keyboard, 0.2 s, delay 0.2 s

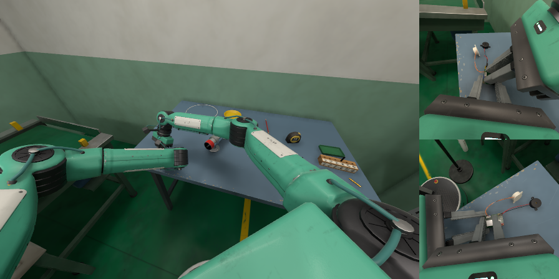R -265 553 496, -28 88 -38, -78 2 63, 16. L -252 562 483, -62 61 50, 63 0 78, 29. Camera 578, 0 66 75, 100 0 0

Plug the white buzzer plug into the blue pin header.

R> d4 r22 w10 L> f1 z15
